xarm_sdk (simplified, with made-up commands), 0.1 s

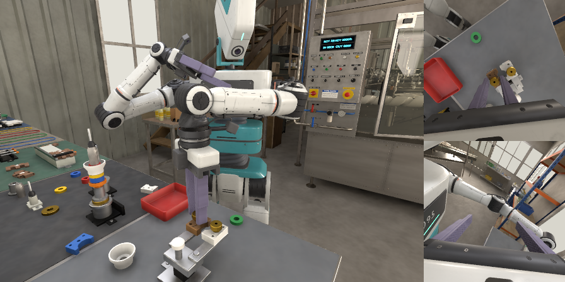R 296 6 391, 28 89 -36, 93 -16 34, 128. L 585 18 103, 0 0 -100, 73 68 0, 32. Base. Camera 1008 165 405, -93 -24 -28, -25 97 -1
right.set_servo_cartesian([296.3, 5.8, 391.5, 136.9, -60.4, 119.6])
right.set_gripper_position(850)
left.set_servo_cartesian([584.7, 18.4, 102.7, -180.0, -0.2, 132.7])
left.set_gripper_position(215)
base.move(0.0, 0.0, 0.0)

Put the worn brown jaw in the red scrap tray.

left.set_servo_cartesian([584.7, 18.4, 102.6, -180.0, -0.2, 103.8])
left.set_gripper_position(212)
